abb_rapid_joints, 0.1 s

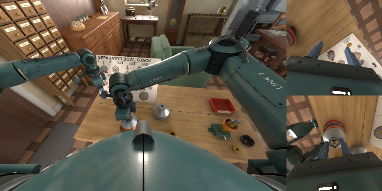R joints 94 1 -103 104 -89 76 17, 316 73 159, -1 0 -100, 100 -9 -1, 36. L joints 85 47 -95 92 86 -82 -13, 498 247 152, 0 1 -100, 85 53 0, 72. Torso joints 448. Base. Head 0 50. Camera 106 0 572, 64 0 -77, 0 -100 0
T_ROB_R: MoveAbsJ [93.6,1.3,-103.4,104.1,-89.2,76.0,17.2], vmax, fine, tool0;
T_ROB_R: g_MoveTo 36.1;
T_ROB_L: MoveAbsJ [85.5,47.0,-95.0,91.7,86.5,-82.0,-13.1], vmax, fine, tool0;
T_ROB_L: g_MoveTo 71.8;
Set_torso [448.4];
Set_base [0.0,0.0,0.0];
Set_head [0.1,50.1];

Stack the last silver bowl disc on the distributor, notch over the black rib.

T_ROB_R: MoveAbsJ [91.5,0.9,-105.6,103.3,-91.9,74.2,17.4], vmax, fine, tool0;
T_ROB_R: g_MoveTo 27.8;
Set_base [-0.2,-0.2,0.0];
